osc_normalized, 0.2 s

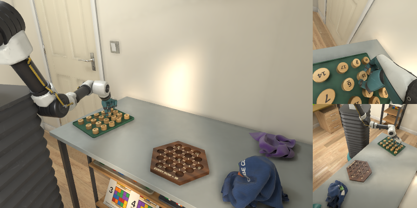R 561 -209 815, 0 0 -100, 100 9 0, 15, tips 15 26 124, 15 67 126, 6 44 67, -10 40 60, -21 39 54. Base. Camera -492 -715 1359, 90 18 -40, 19 -98 -1

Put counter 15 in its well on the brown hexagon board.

[-0.022, -0.021, 0.101, -0.012, -0.003, -0.028, 0.99, 0.000, 0.000, 0.000, 0.000, 0.000, 0.000, 0.000, 0.000, -0.011, 0.001, 0.005, -0.009, 0.000, 0.000, -0.006, 0.000, 0.000, 0.000]
